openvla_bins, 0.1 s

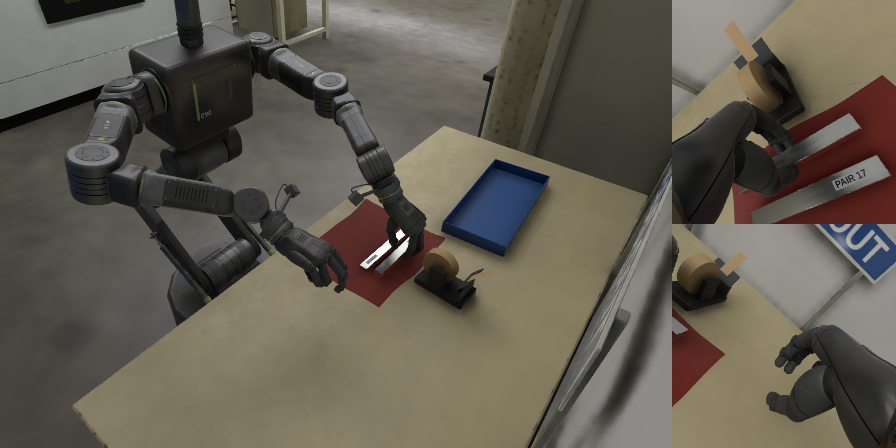R -13 120 926, 30 83 48, 82 3 -57, 32, tips 16 23 125, 24 70 125, 7 70 125, -10 40 66, -22 39 60. L 160 64 1099, -1 76 65, -79 -41 46, 16, tips 14 -29 124, 24 -59 126, 7 -60 125, -10 -43 56, -22 -42 51. Base. Camera 1592, 0 -76 -64

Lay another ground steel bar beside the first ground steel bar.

128 128 128 128 128 128 84 128 128 128 128 128 128 128 128 128 128 128 128 128 128 128 128 132 131 128 128 128 6 126 140 134 129 122 131 129 123 131 128 128 128 128 128 128 128 128 128
